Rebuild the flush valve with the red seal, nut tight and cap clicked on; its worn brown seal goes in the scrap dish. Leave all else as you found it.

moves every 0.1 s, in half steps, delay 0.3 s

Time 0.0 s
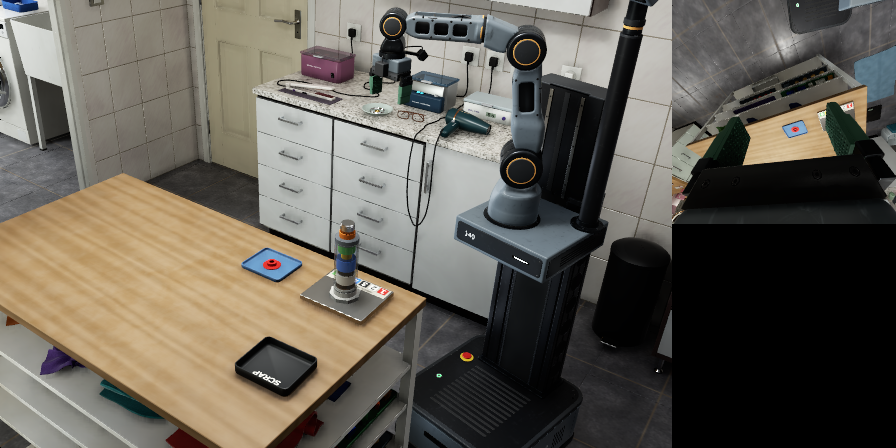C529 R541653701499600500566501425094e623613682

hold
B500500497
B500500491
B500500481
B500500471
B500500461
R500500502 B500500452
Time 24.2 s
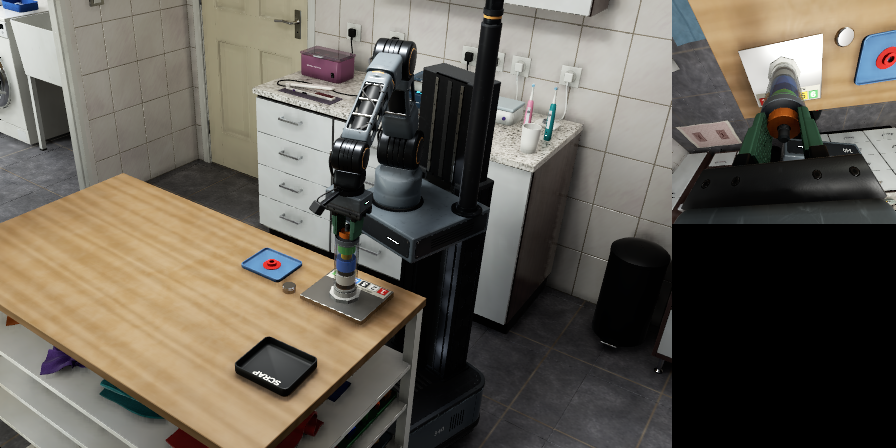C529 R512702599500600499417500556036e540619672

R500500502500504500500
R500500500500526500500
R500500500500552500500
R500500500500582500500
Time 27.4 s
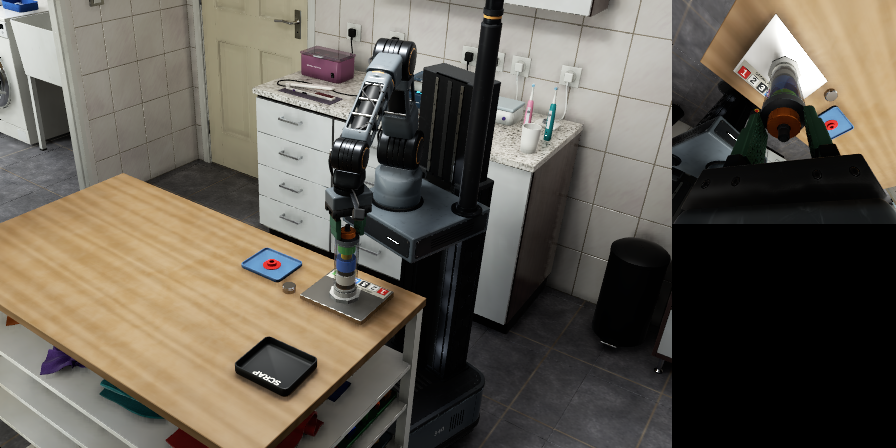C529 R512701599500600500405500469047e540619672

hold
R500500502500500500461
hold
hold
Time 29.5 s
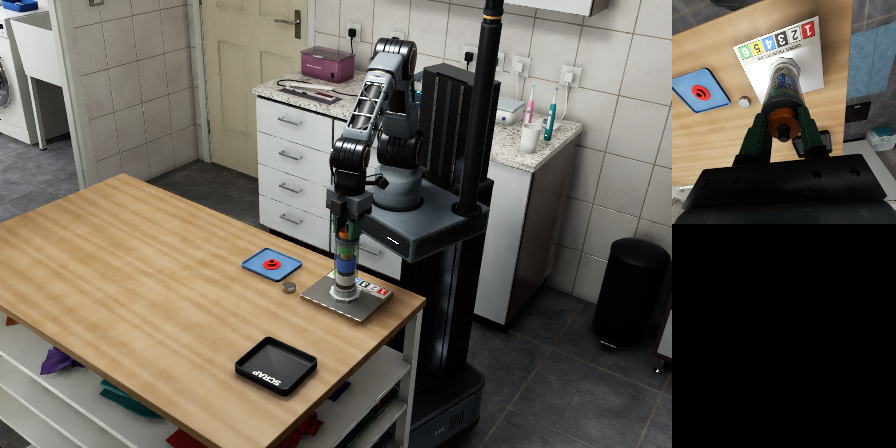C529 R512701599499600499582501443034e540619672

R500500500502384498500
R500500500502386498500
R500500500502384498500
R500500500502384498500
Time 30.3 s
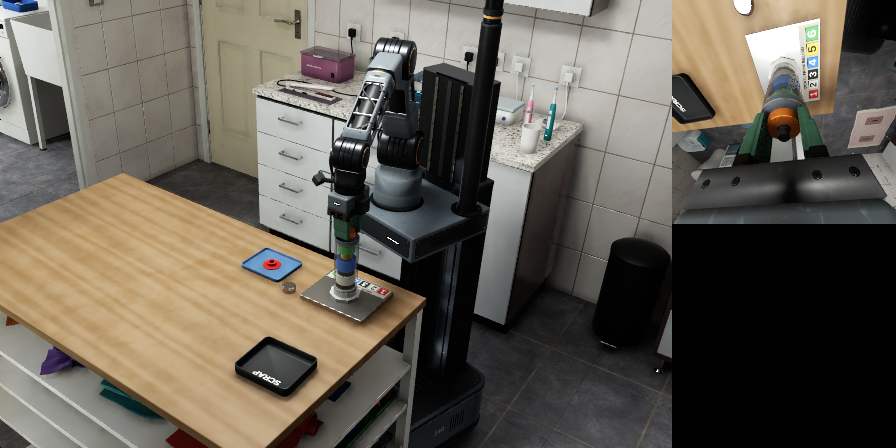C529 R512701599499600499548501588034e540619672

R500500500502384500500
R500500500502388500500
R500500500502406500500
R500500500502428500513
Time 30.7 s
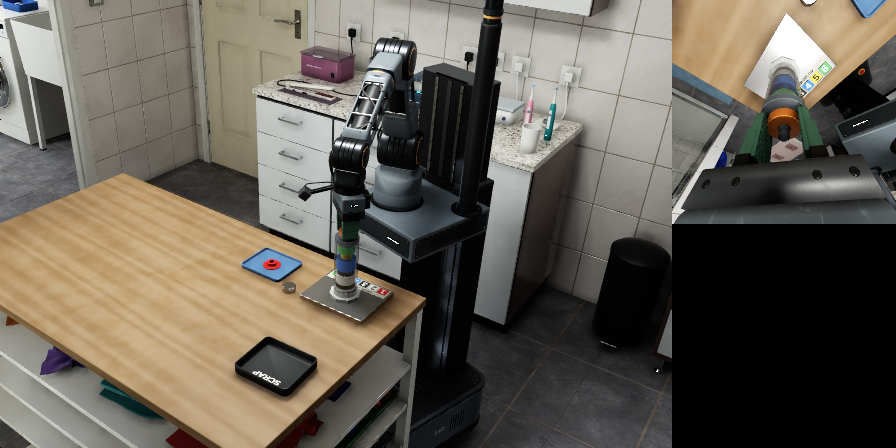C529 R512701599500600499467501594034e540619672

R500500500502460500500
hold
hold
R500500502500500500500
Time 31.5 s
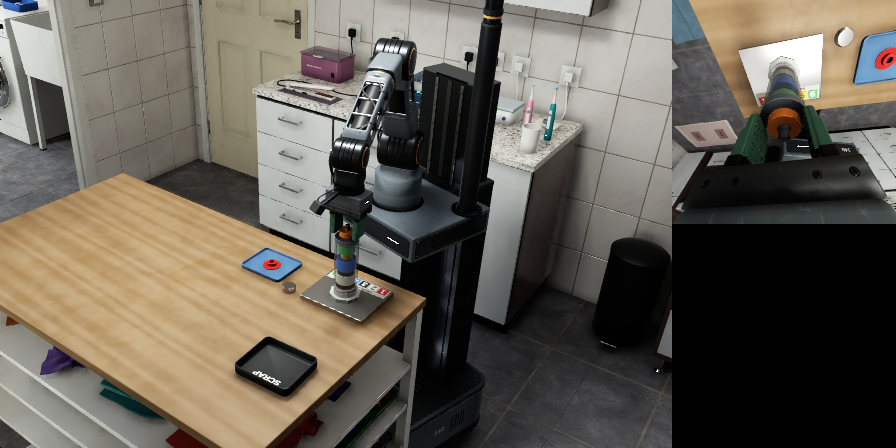C529 R512701599500600500417500556047e540619672

R498500500500582500500
R498500500502604500500
R500500500502614500500
R500500500500616502500
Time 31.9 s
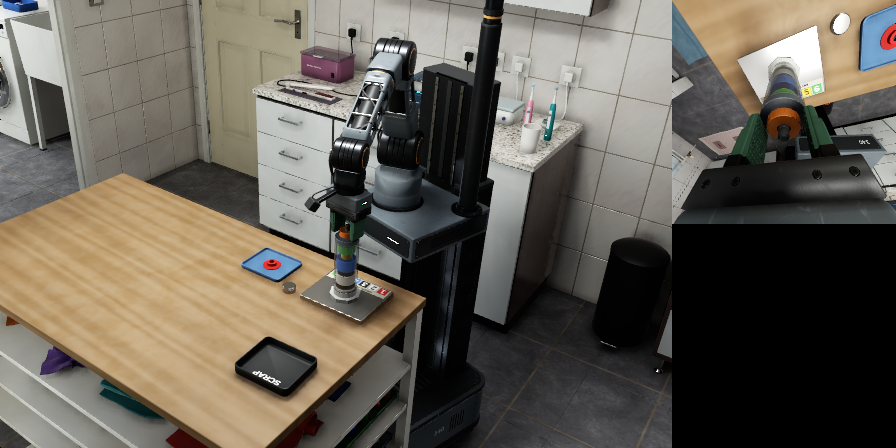C529 R512701599500600500434500575047e540619672

R500500500500616502500
R500500500500616500500
R500500500500614500500
R500500500500616500500
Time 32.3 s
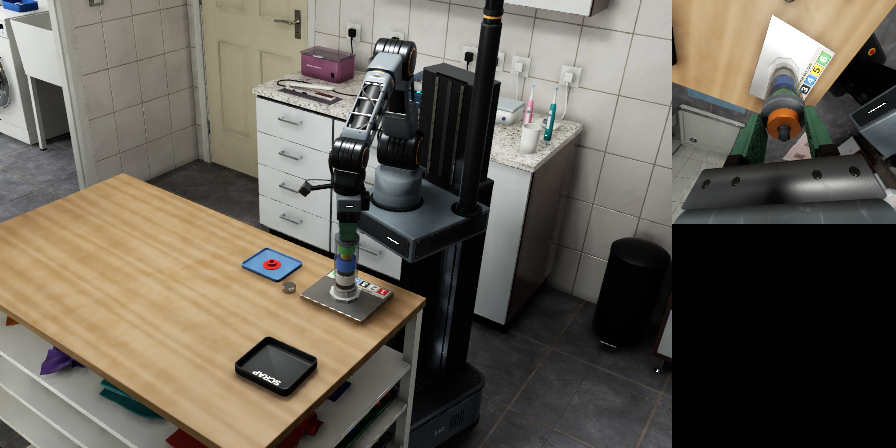C529 R512701599500600500510500600047e540619672

R500500500502614500500
R500500500502616500500
R500500500500616502500
R500498500500616502500
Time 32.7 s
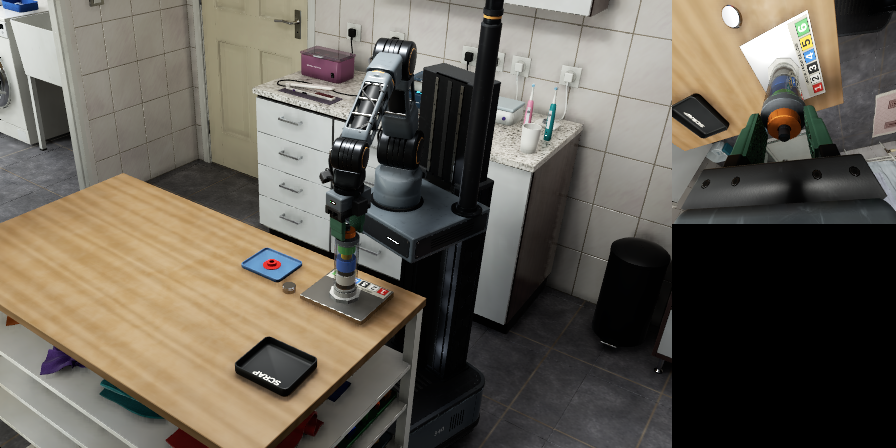C529 R512701599500600500580500559047e540619672

R500498502500616500500
R500500500500616500500
R500500500500616500500
R500500500500616500500
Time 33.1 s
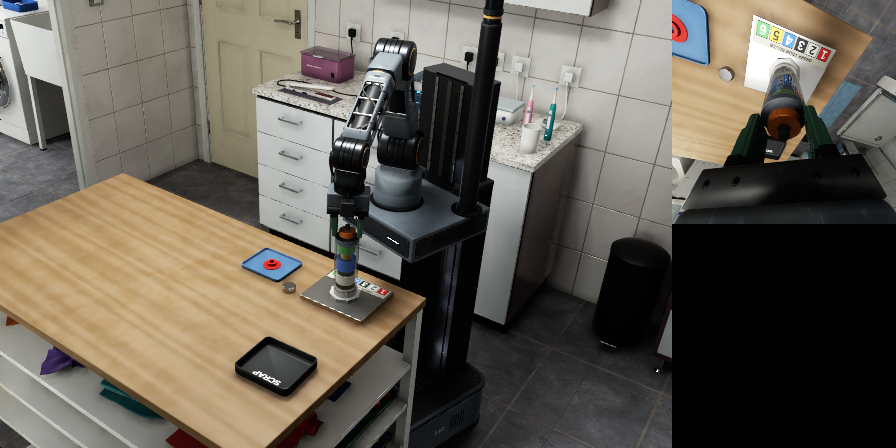C529 R512701599499600500598500480047e540619672

R500500500500616500500
R500500500500616500500
R500500500500614500500
R500500500502616500500
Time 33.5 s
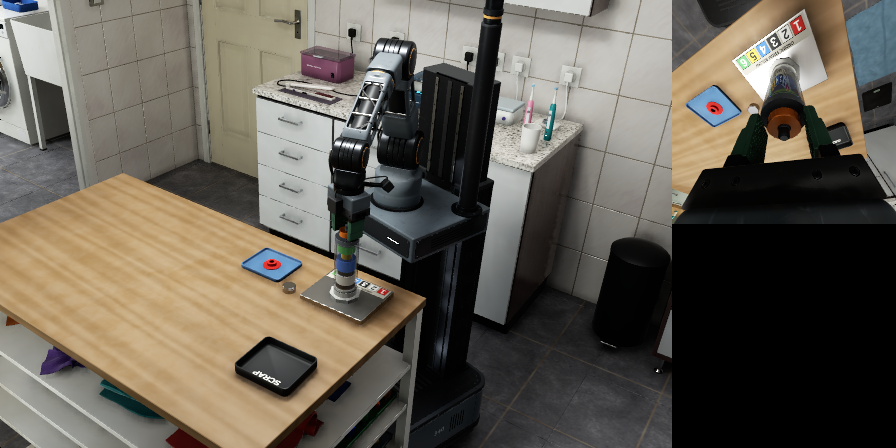C529 R512701599500600500550500413047e540619672

R500500500502616500500
R500500500500614502500
R500500500500614502500
R500500502500612500500
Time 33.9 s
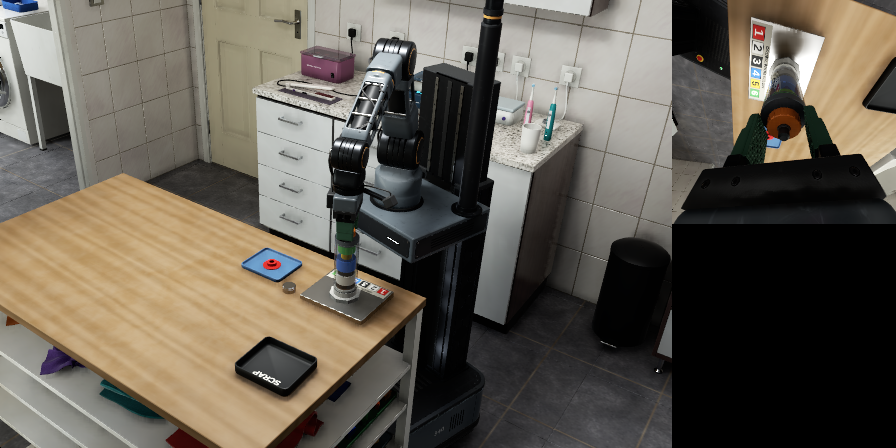C529 R512701599500600500469500405047e540619672

R500498500500594500500
R500498500500572500460
R500498500500540500460
R500502500500514500460
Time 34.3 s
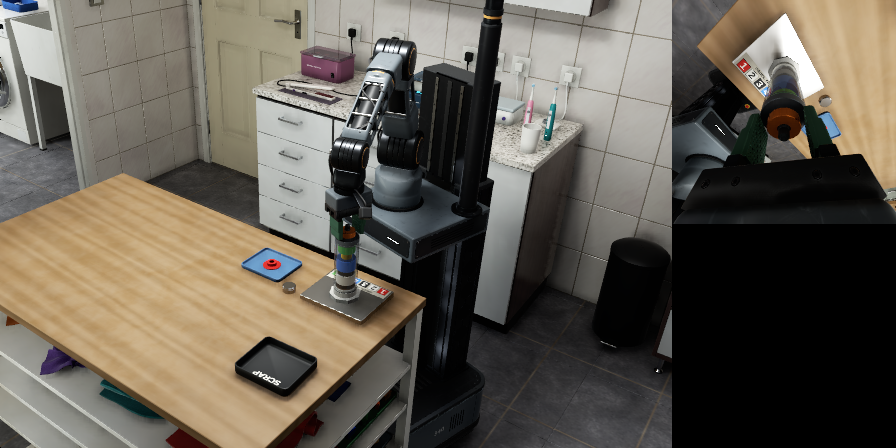C529 R512701599500600500410500457047e540619672

hold
hold
R500500500500500500460
hold
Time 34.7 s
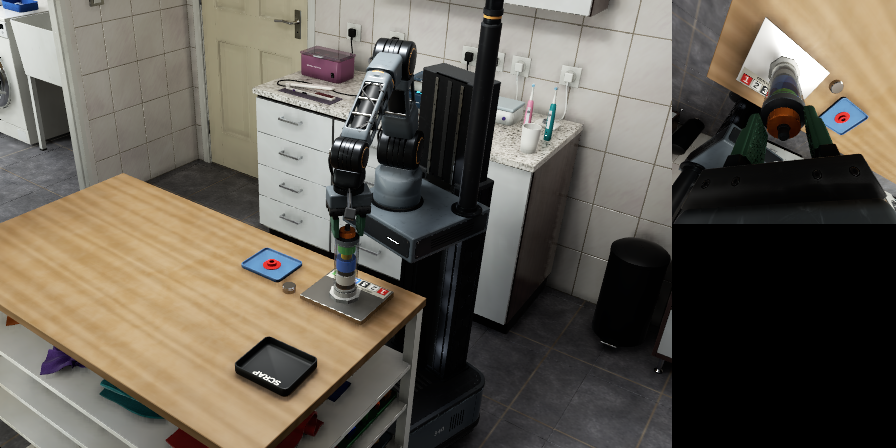C529 R512701599500600500402500481045e540619672

hold
hold
R500500500500474500500
R500500500500444500500
R500500500500416500500
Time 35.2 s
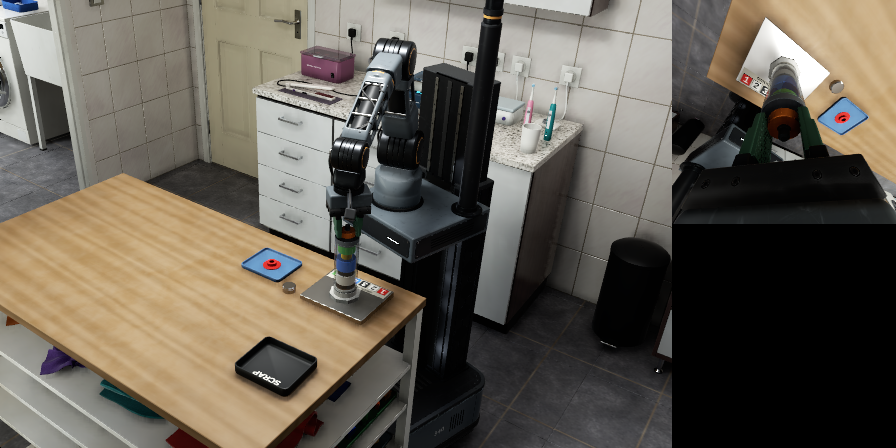C529 R512701599500600500402500481034e540619672

R500500500500396500500
R500500500500386500500
R500500500500384500500
R500500500500384498500
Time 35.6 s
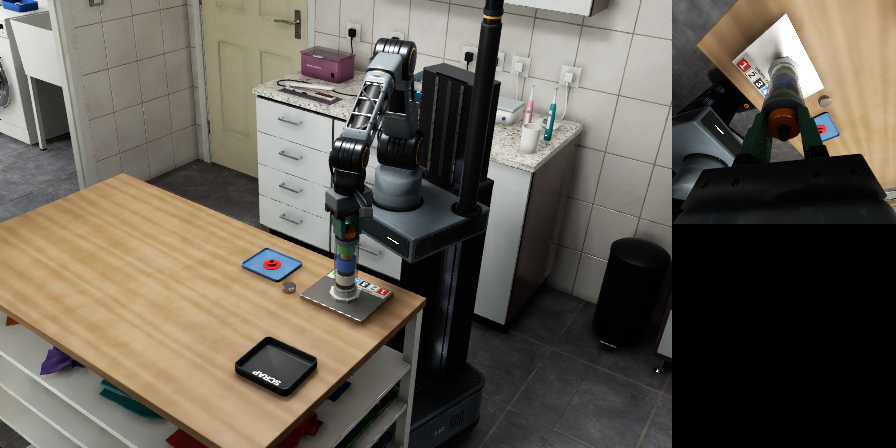C529 R512701599500600500420500440034e540619672

R500500500500384498500
R500500500500384498500
R500500500500384498500
R500500500500384498500
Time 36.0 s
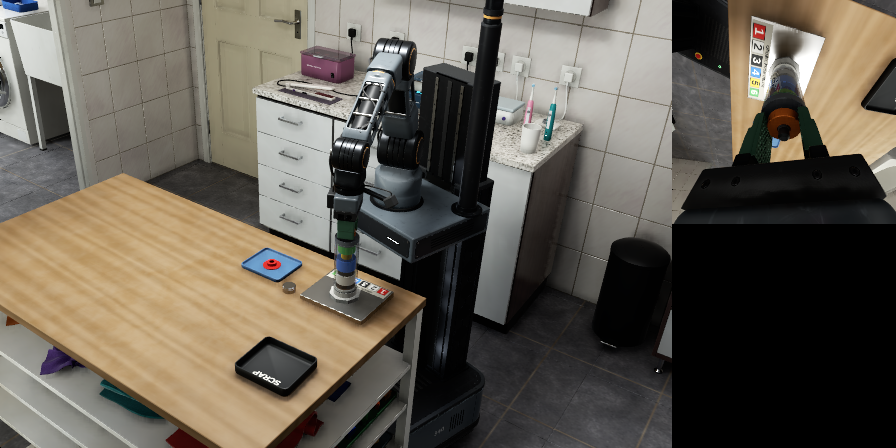C529 R512701599499600500491500400034e540619672

R500500500500384498500
R500500500500384498500
R500500500500386498500
R500500500500384498500
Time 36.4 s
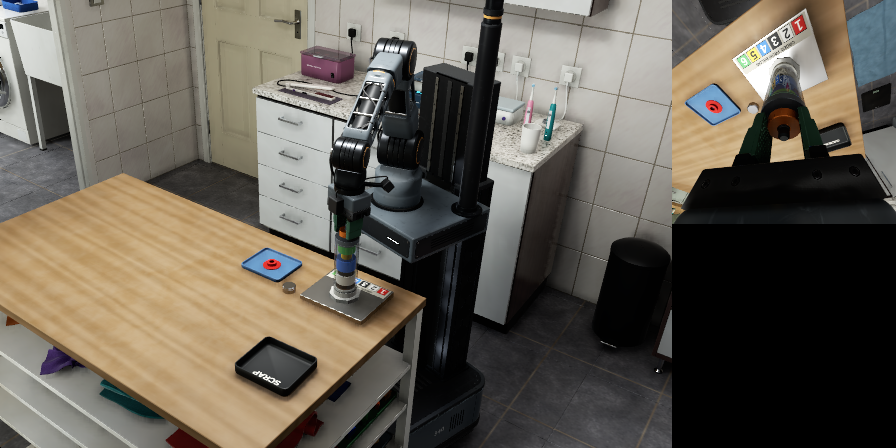C529 R512701599499600500568500427034e540619672

R500500500502384498500
R500500500502384498500
R500500500502384498500
R500500500502386498500
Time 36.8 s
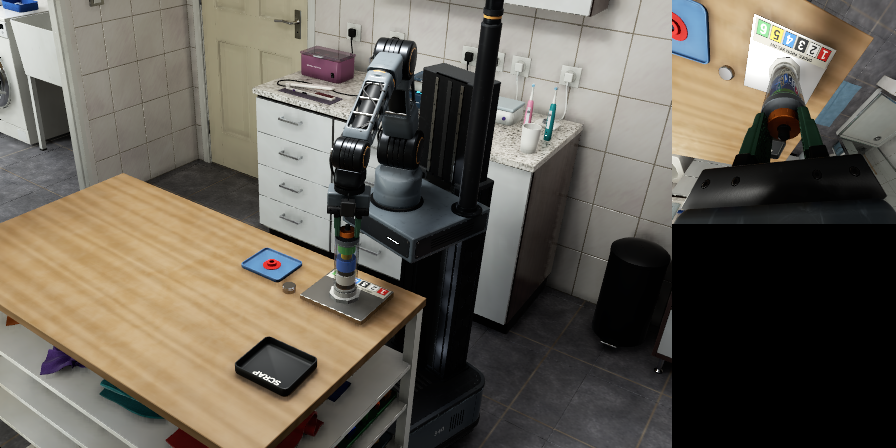C529 R512701599499600499600501502034e540619672

R500500500502386498500
R500500500502384498500
R500500500502384498500
R500500500502384498500
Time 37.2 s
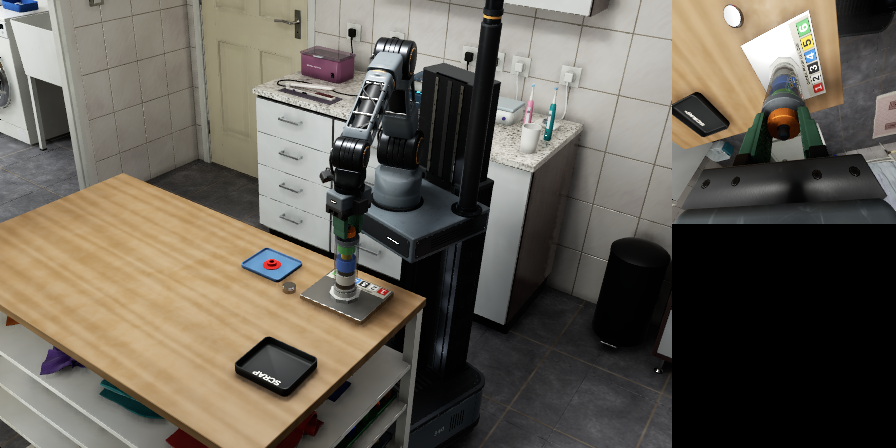C529 R512701599499600499566501575034e540619672

R500500500502384498500
R500500500502384500500
R500500500502388500500
R500500500502404500500
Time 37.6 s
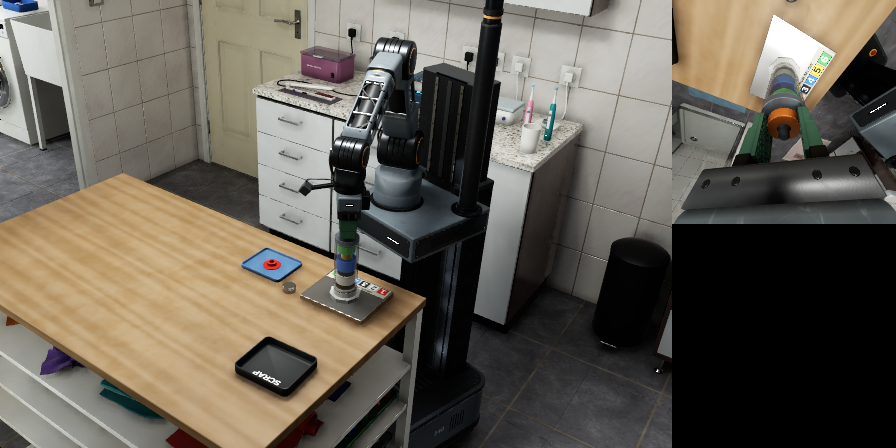C529 R512701599500600499488501599034e540619672

R500500500502428500513
R500500500502460500500
R500500500502486500500
hold
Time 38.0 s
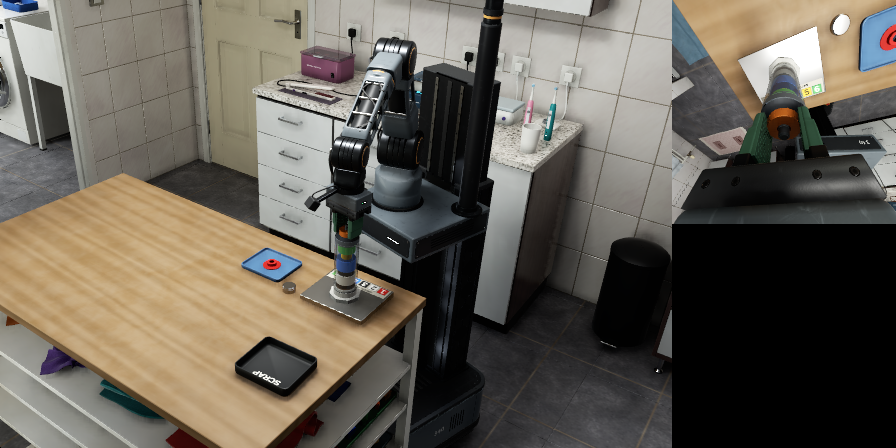C529 R512701599500600499424500565034e540619672

hold
hold
R500500502500504500500
R500500500500526500500
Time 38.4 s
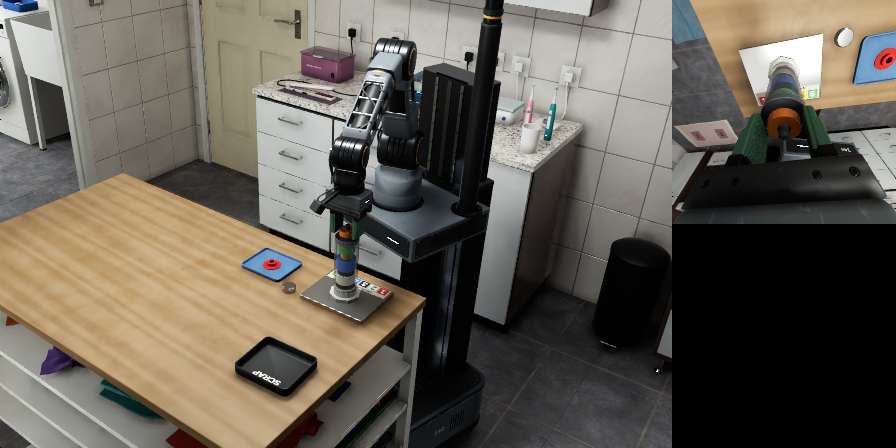C529 R512701599500600500417500556047e540619672

R500498500500552500500
R500500500500582500500
R498500500500604502500
R498500500500614502500
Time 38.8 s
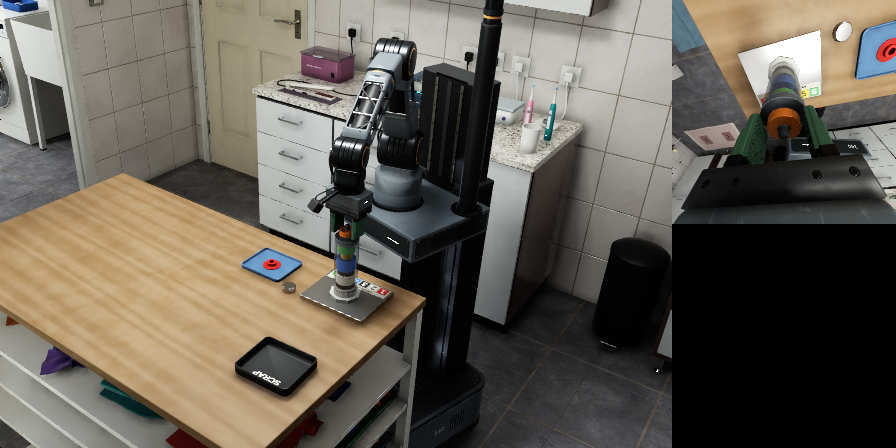C529 R512701599500600500424500565047e540619672

R500500500500616500500
R502500502500616500500
R500500502500616500500
R500500500502616500500
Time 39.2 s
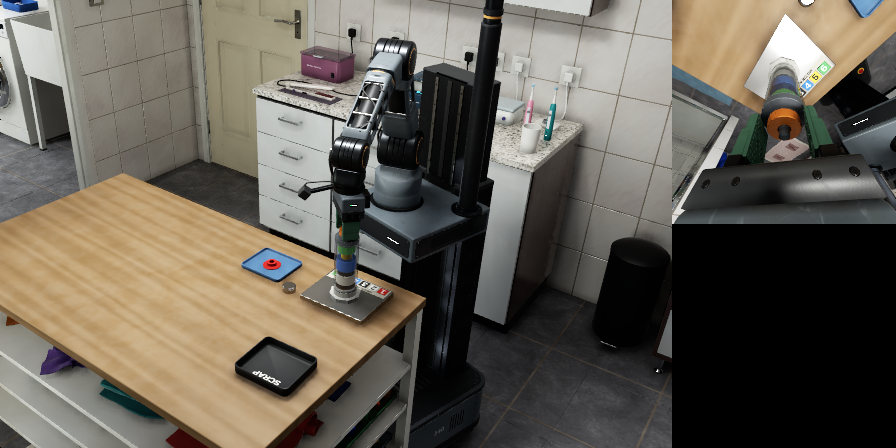C529 R512701599500600500488500599047e540619672

R500500500502616500500
R500500500500614502500
R500498500500614502500
R500498500500616500500
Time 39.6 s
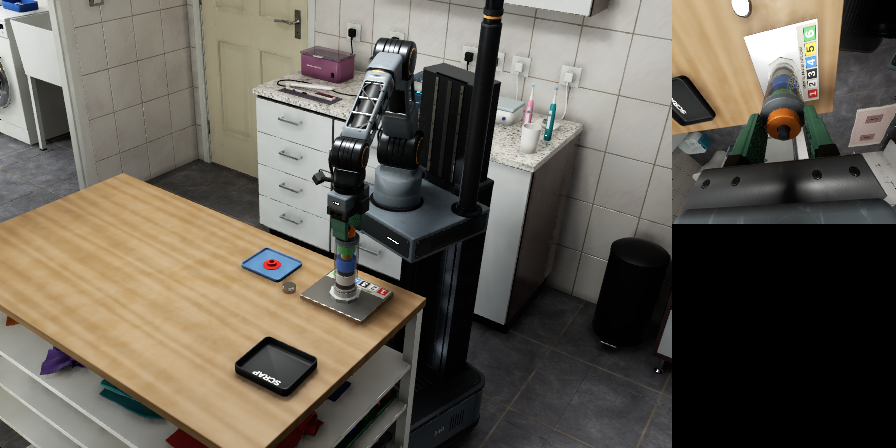C529 R512701599500600500567500574047e540619672

R500500500500614500500
R500502500500616500500
R500500500500616500500
R500500500500616500500
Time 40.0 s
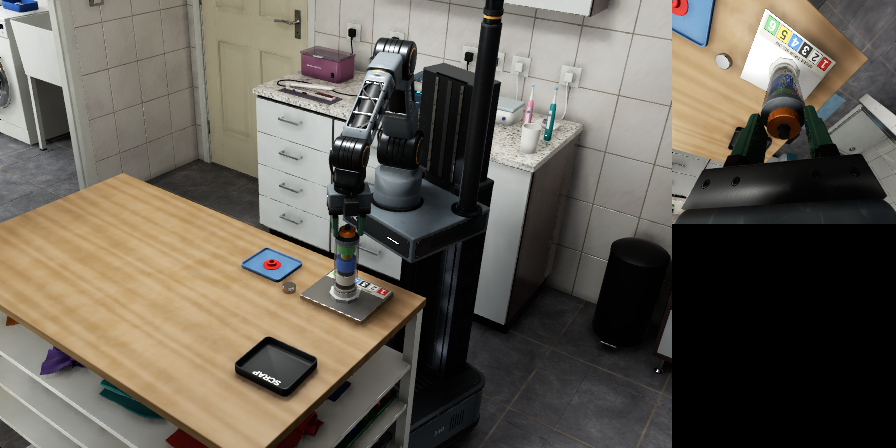C529 R512701599500600500600500501047e540619672

R500500500500616500500
R500500500502614500500
R500500500502616500500
R498500500500616502500
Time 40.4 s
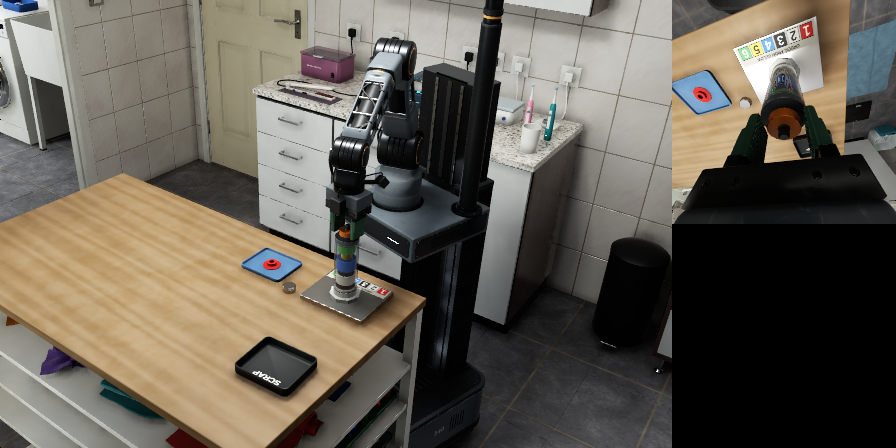C529 R512701599500600500567500426047e540619672

R500500500500614502500
R500498500500616500500
R500500500500614500500
R500500500500616502500
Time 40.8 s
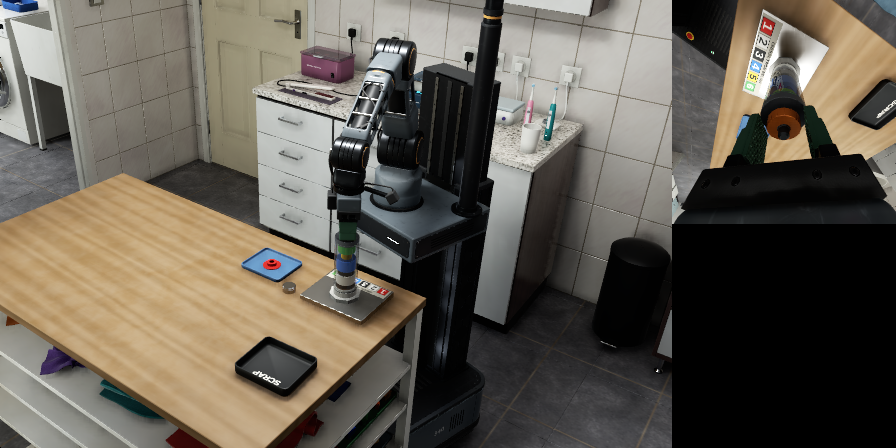C529 R512701599500600500489500401047e540619672

R500500500500612502500
R500498500500594500500
R500498502500570500460
R500498502500542500460
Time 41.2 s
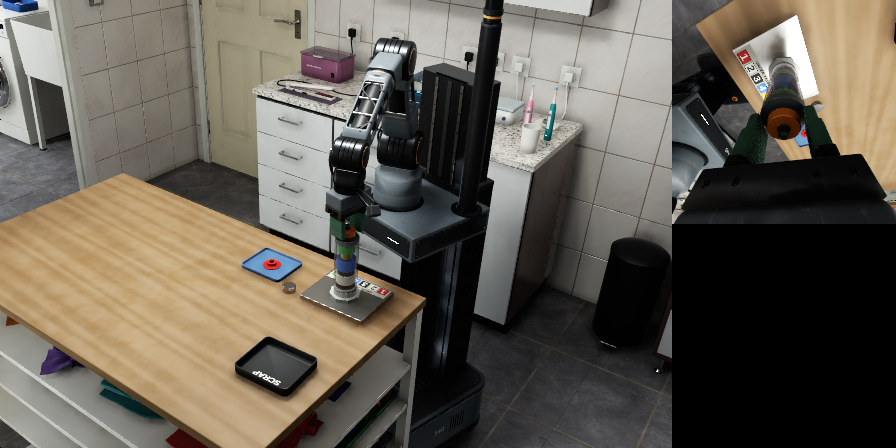C529 R512701599500600500419500441047e540619672

R500502500500514500460
R500502500500502500500
R500500500500500500460
R500500500500500500465
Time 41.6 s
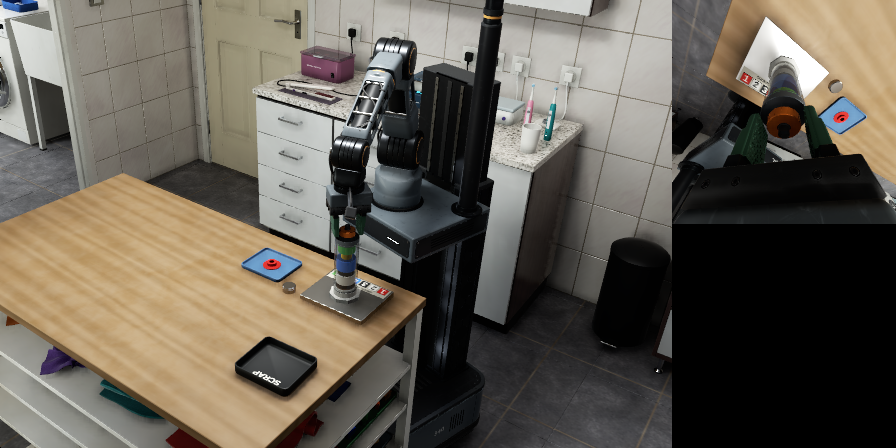C529 R512700599500600500402500481047e540619672

hold
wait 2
R500500500500474500500
R500498500500444500500
R500498500500416500500
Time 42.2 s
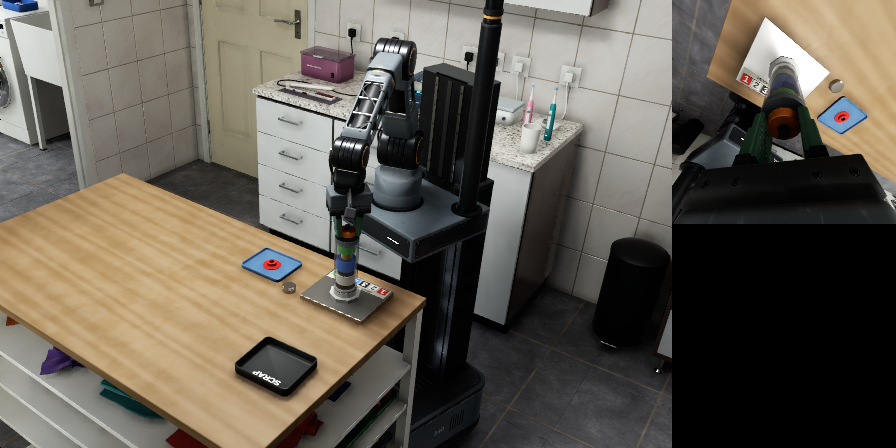C529 R512701599500600500402500481034e540619672

R500498500500398500500
R500498500500388498500
R500498500500384498500
R500498500500384498500
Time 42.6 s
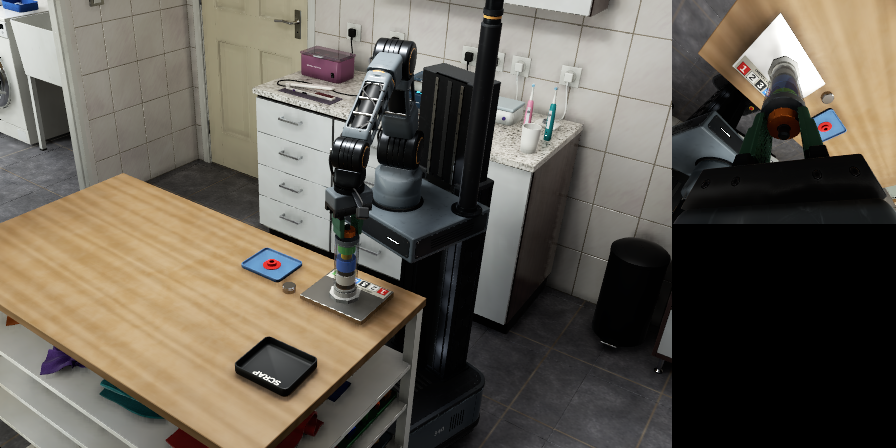C529 R512701599500600500415500448034e540619672

R500496500500386498500
R500496500500386498500
R500496500500384498500
R500496500500384498500
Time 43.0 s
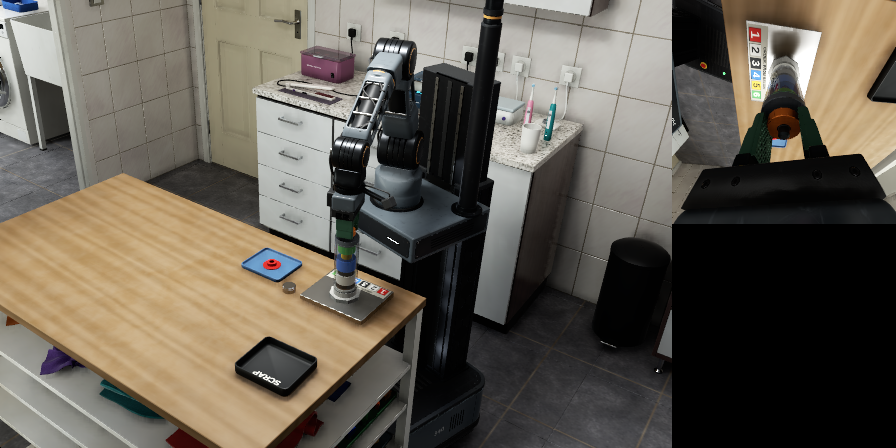C529 R512701599499600500480500402034e540619672

R500496500500384498500
R500496500500386498500
R500496500500386498500
R500494502502384498500
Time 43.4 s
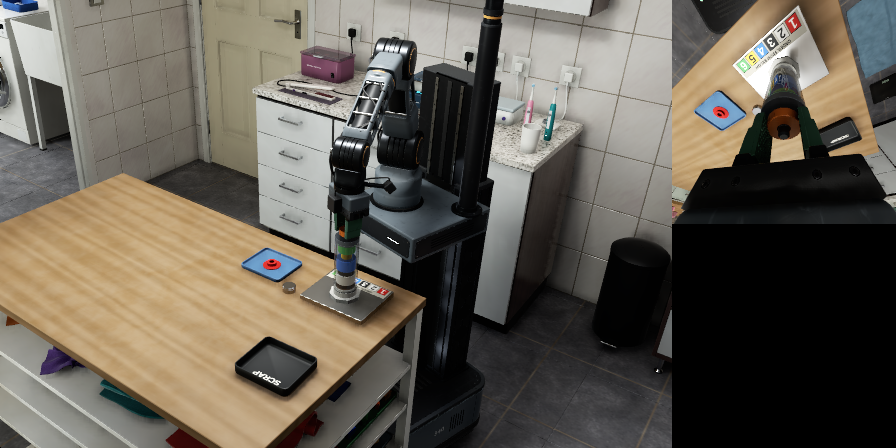C529 R512701599499600500560500420034e540619672

R500494502502384498500
R500496500500384498500
R500502500500388498500
R500500500500406500500
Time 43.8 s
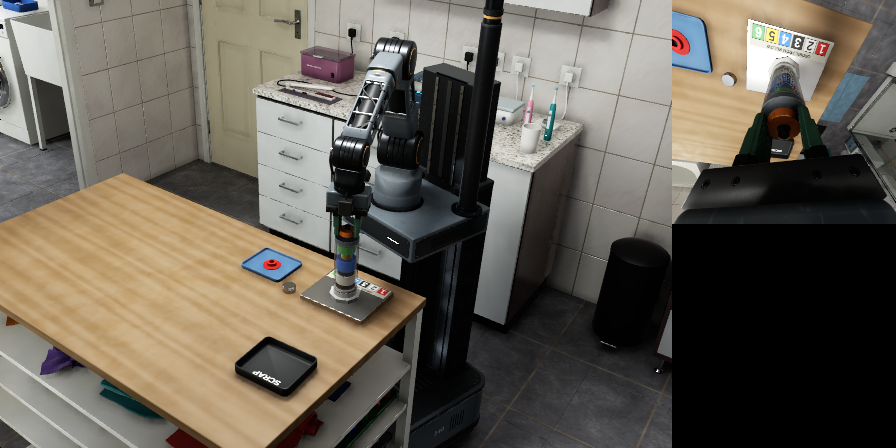C529 R512700599499600499599501490034e540619672

R500500500500428500500
R500500500500460500500
R500500500500486500500
hold
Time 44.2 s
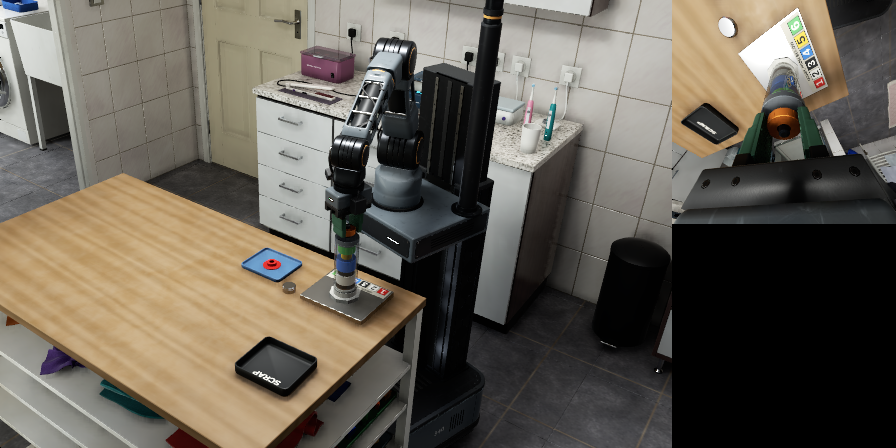C529 R512700599500600500578500563034e540619672

hold
R500484500
R500468500
R500460502
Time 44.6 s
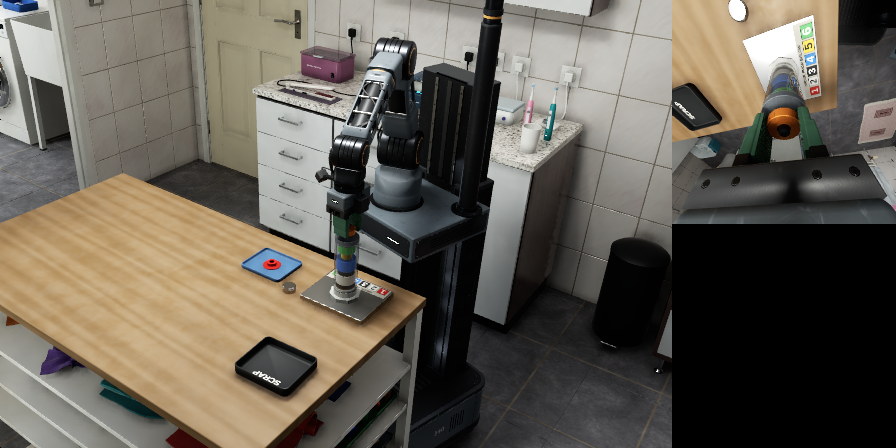C529 R512700599500600500565500576034e540619672

R500466502
R498480500
hold
hold
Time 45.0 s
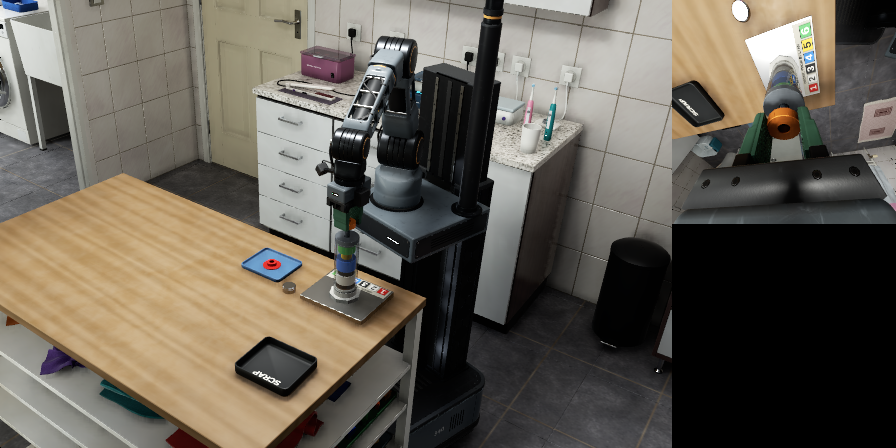C529 R512694599500600500565500576034e541618674

hold
R500486500500502500500
R496472501500504500500
R485472504500510500500
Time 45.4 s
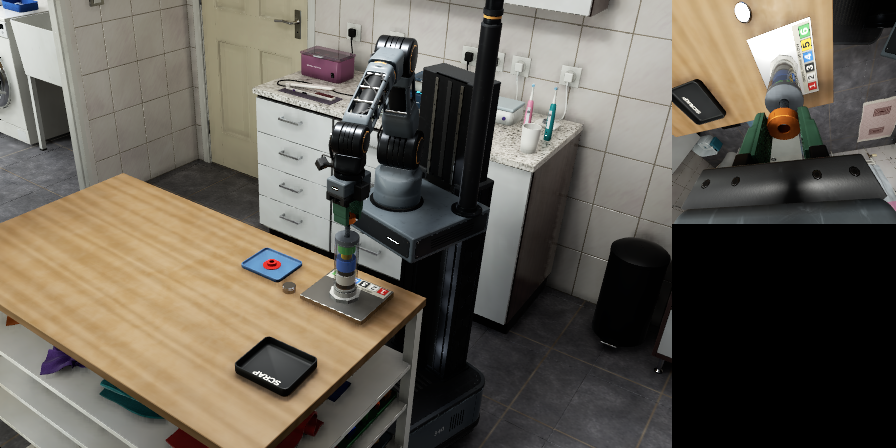C529 R512692599500600500565500576034e541618674

R474486508500518500500
R462508510500528500500
R449530514500538500500
R434550518500548500500
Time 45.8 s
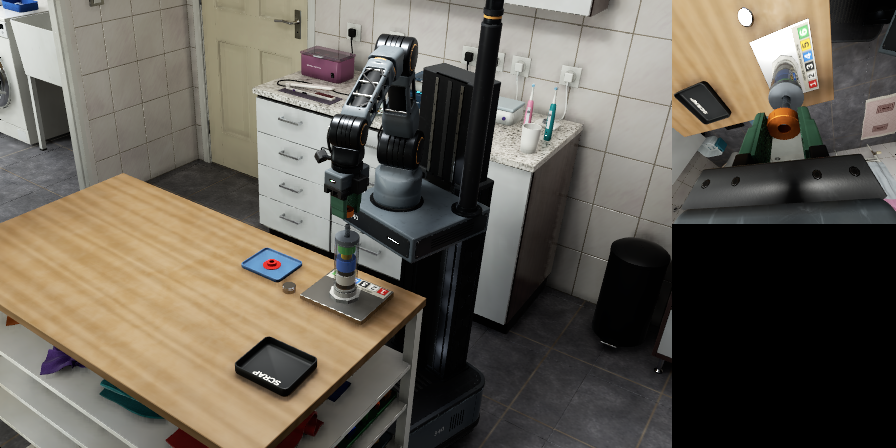C529 R510687599500600500569500572034e541618675

R423562522500556500500
R419568523500558500500
R417568523500560502500
R418568521500560502500
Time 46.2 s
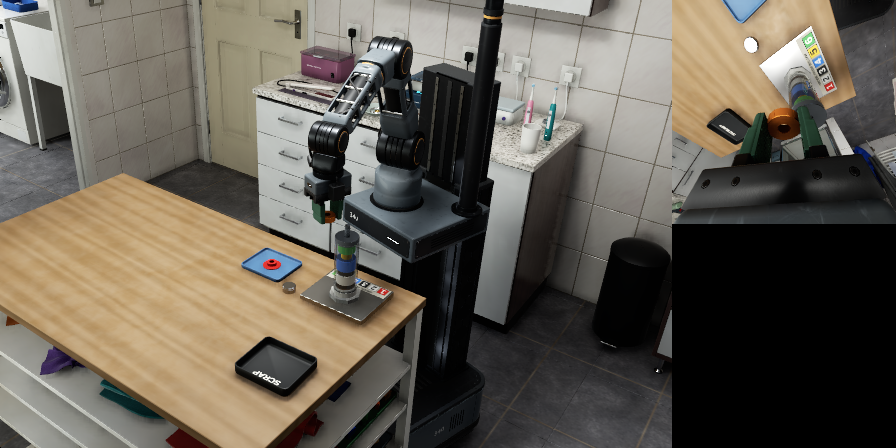C529 R498695602500600500588500548034e537619674

R420566521500560502500
R419568523500560500500
R419568523502560500500
R419566523502560502500
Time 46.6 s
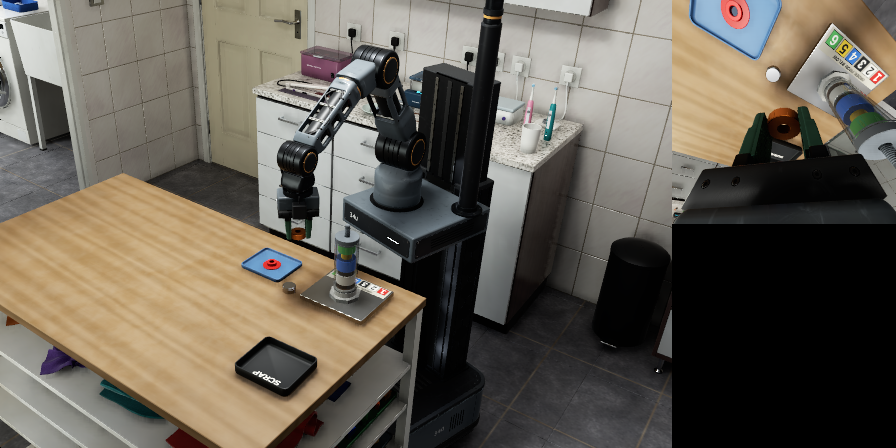C529 R481709607500600500600500507034e528624669

R418566521500560502500
R420566521500560502500
R420568521500558500500
R426562520500554500500
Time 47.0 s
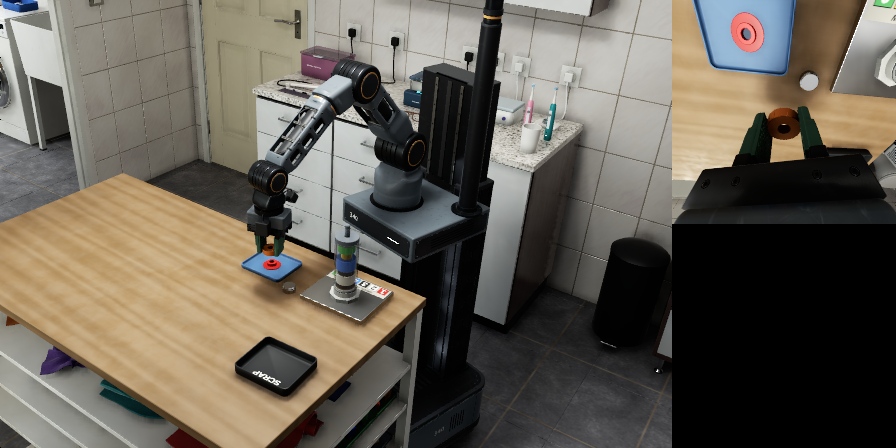C529 R464723611500600500593500463034e516631665

R436554518500548502500
R455546513500534502500
R475540506500520502500
R489534502
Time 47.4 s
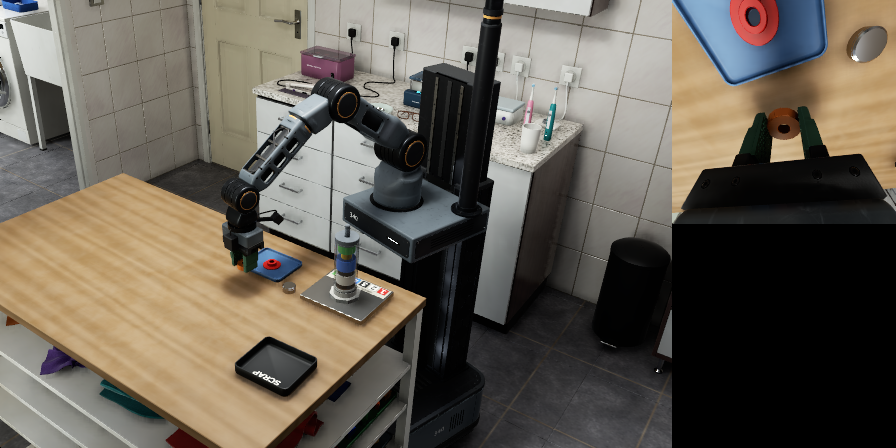C529 R447737615501600500570500429034e504643662

R498530502
R500524500
R500516500500500500521
R500508500
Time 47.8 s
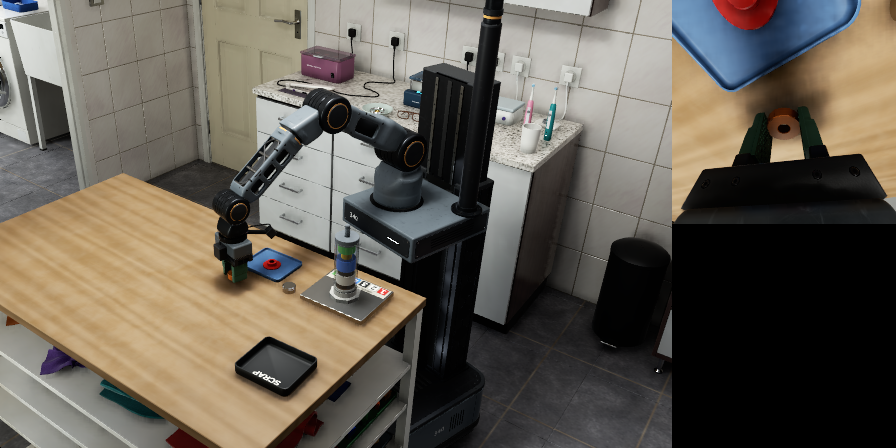C529 R442745617500600500560500420034e499650661

hold
hold
hold
hold
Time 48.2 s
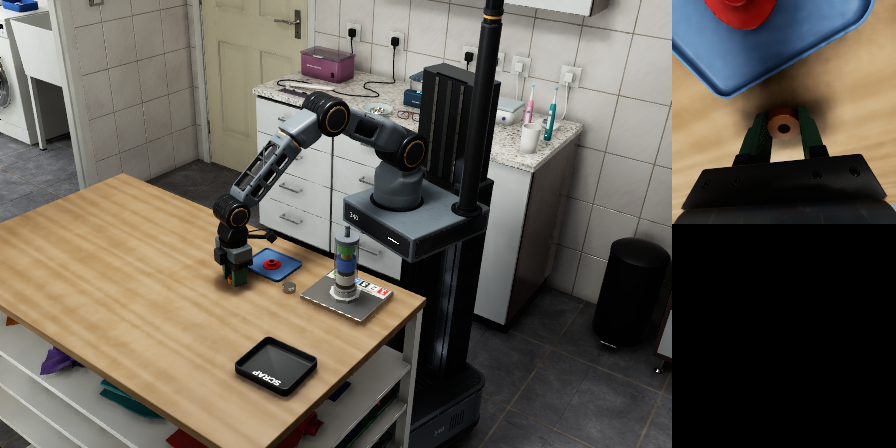C529 R442748617499600500560500420036e498652660

hold
hold
R506480499500512500500
R512458498500526500504
R531436497500540500500
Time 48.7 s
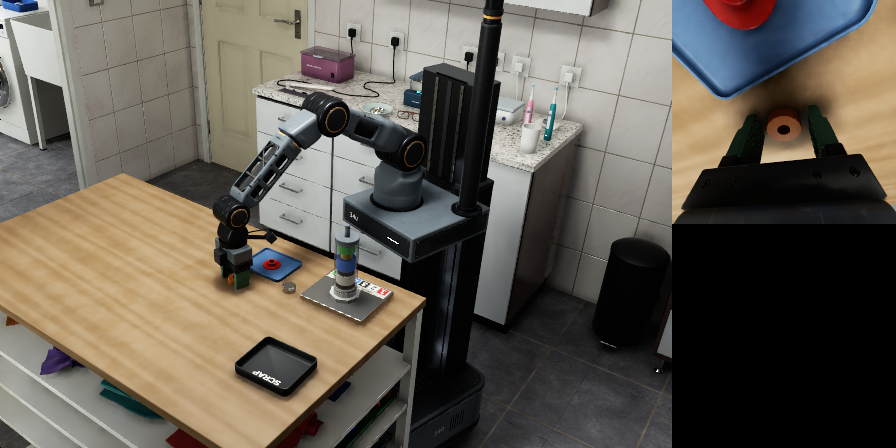C529 R442748617500600500560500420055e498652660

R547426498500550500507
R559420497500554500500
R563416498500556498503
R561416498500558498500
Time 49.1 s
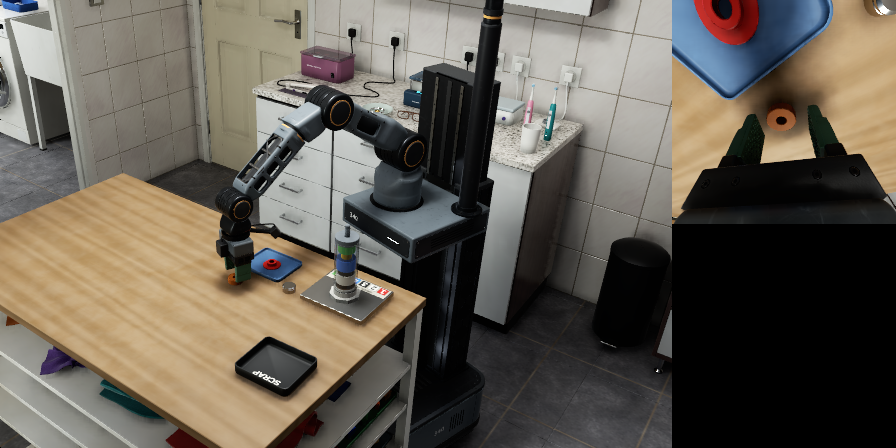C529 R445741616500600500546500411059e501646662

R561416496502560498503
R561420496502558498500
R559426496501554496503
R557446497498548489500
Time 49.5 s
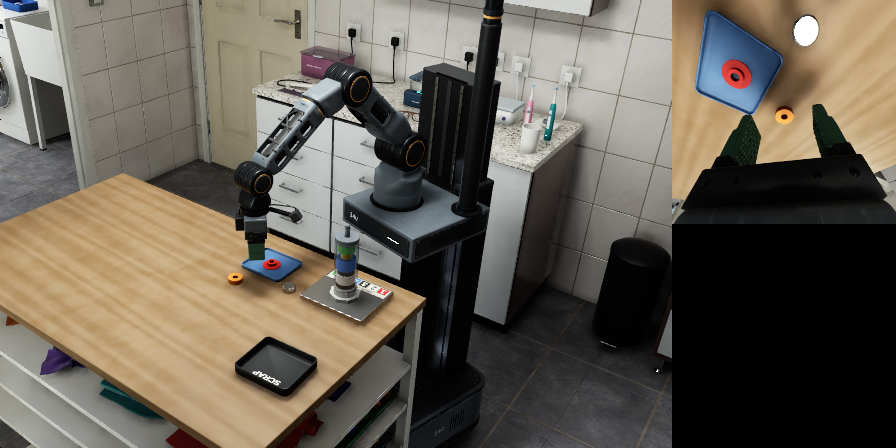C529 R458723616500600499507499400065e513633667

R556466495493542481500
R554490493486536471500
R558506493480534462506
R564518490469536452500
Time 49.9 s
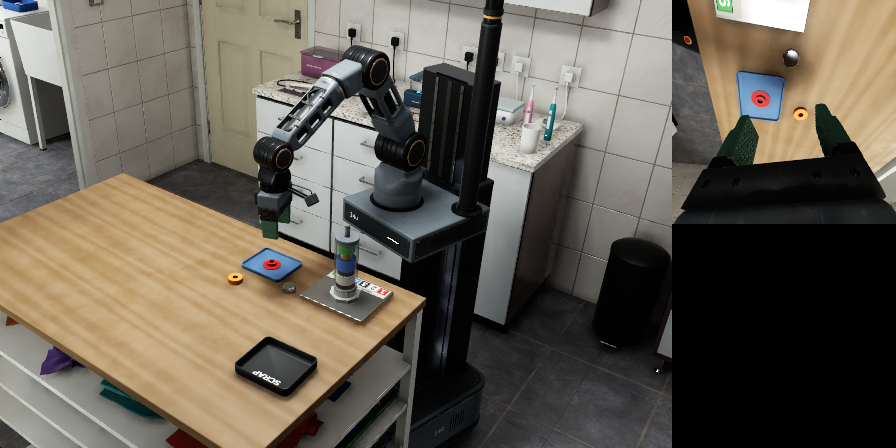C529 R471708616503600499467500405071e523624672

R573524488460538447504
R575526486456540446500
R571524487453540450500
R563520488452536458500
